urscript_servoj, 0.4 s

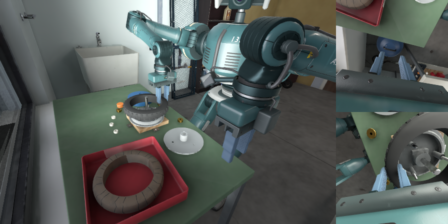R joints 109 32 -109 118 -79 75 -3, 369 -92 84, -1 0 -100, 100 -9 -1, 26. L joints 98 52 -84 85 94 -103 -62, 508 319 173, -1 1 -100, -99 10 1, 36. Torso joints 328. Base. Camera 781 415 412, -57 -64 -52, -76 65 3
servoj([1.9024, 0.5558, -1.8988, 2.0546, -1.3744, 1.3163, -0.0510]) # right
rq_move(194) # right
servoj([1.7143, 0.9090, -1.4711, 1.4787, 1.6390, -1.8011, -1.0902]) # left
rq_move(171) # left
set_torso([0.328])
set_base([0.000, 0.000, 0.0000])

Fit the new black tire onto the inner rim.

servoj([1.8828, 0.5483, -1.9164, 2.0615, -1.4131, 1.2991, -0.0324]) # right
rq_move(209) # right
set_base([0.000, 0.000, 0.0003])
